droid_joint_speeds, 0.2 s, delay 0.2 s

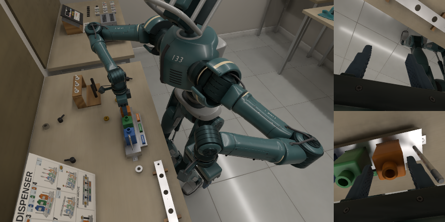R joints 91 38 -106 128 -99 78 -75, 323 -116 936, 0 0 -100, -26 -97 1, 60. L joints 123 105 -105 132 -84 108 -150, 259 409 1061, 0 -1 -100, 0 -100 1, 60. Torso joints 438. Base. Camera 480 600 1687, -33 -58 -74, -86 51 -2

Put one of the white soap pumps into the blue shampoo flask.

[0.48, 0.54, 0.21, -0.14, 0.62, 0.30, -0.73, 0.67, 0.03, -0.02, 0.04, -0.01, 0.05, 0.05, 0.02, 0.46, -0.018, 0.000, 0.000, 0.00]
